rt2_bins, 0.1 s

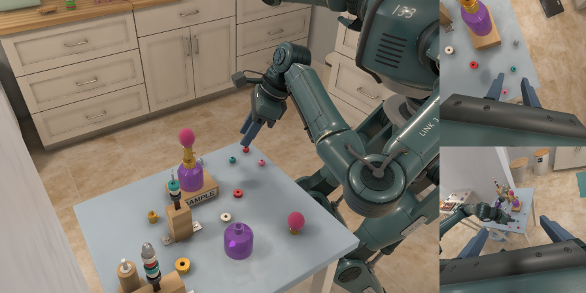R 347 -134 357, 54 64 -55, 71 -69 -12, 110. L 444 62 86, 42 -8 -90, -20 -98 0, 37. Base. Camera 606 738 590, -12 -78 -61, -99 17 -3

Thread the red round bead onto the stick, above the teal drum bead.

0 128 128 128 128 128 128 0 123 118 122 128 129 125 170 128 128 128
